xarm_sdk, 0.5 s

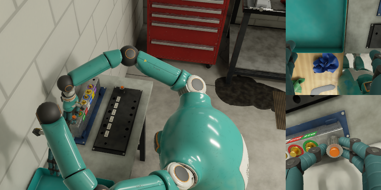R 588 -43 136, 1 0 -100, 18 98 1, 19, tips 0 -18 145, 12 17 146, -12 18 146. L 468 257 336, 0 0 -100, 0 -100 0, 126, tips 0 75 145, 12 -74 147, -12 -74 147. Base. Camera 42 757 1305, 17 -65 -74, -97 -24 -1
right.set_servo_cartesian([588.3, -42.8, 135.5, 179.7, 0.7, 169.5])
right.set_gripper_position(126)
right.move_thumb(0.0, -18.3, 145.0)
right.move_index(11.5, 17.1, 146.5)
right.move_middle(-11.5, 17.8, 146.5)
left.set_servo_cartesian([468.5, 257.0, 335.8, 179.9, -0.1, 0.0])
left.set_gripper_position(850)
left.move_thumb(0.0, 75.1, 145.4)
left.move_index(11.5, -74.1, 146.5)
left.move_middle(-11.5, -74.1, 146.5)
base.move(0.0, 0.0, 0.0)

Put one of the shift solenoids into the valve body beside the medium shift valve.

right.set_servo_cartesian([587.1, -41.6, 134.1, 179.7, 0.7, 108.3])
right.set_gripper_position(28)
right.move_thumb(0.0, -4.0, 139.5)
right.move_index(11.5, 5.8, 142.4)
right.move_middle(-11.5, 6.2, 142.4)
left.set_servo_cartesian([468.8, 256.9, 334.7, 179.9, -0.1, 0.0])
base.move(0.1, -0.1, 0.0)
